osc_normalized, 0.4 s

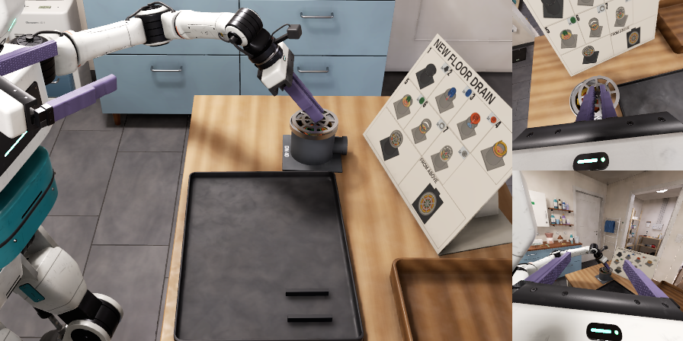R 318 -38 443, 44 90 -7, 89 -44 -7, 128. L 644 375 138, 62 8 -78, 13 -99 0, 13. Camera 770 -817 939, -17 76 -63, 98 22 1

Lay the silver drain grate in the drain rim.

[0.000, 0.000, 0.000, 0.000, 0.000, 0.000, -1.00, -0.028, 0.155, -0.100, 0.000, 0.000, 0.000, 1.00]
